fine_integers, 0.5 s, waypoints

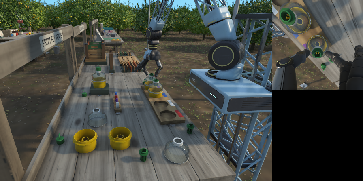R 331 -429 142, 1 -1 -100, 82 -57 1, 51, tips 0 -39 176, 30 118 162, 0 36 179, -30 116 164. Base. Camera 570 778 518, -10 -92 -39, -99 10 1
33136,-42873,14170,27736,14504,-3,5123,0,-3856,17612,3034,11842,16219,0,3597,17860,-3034,11606,16447,0,0,0

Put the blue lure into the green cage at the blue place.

37653,-39118,17400,27367,15267,-79,3571,0,-2967,17613,3034,12448,15744,0,2888,17859,-3034,12481,15725,0,0,0
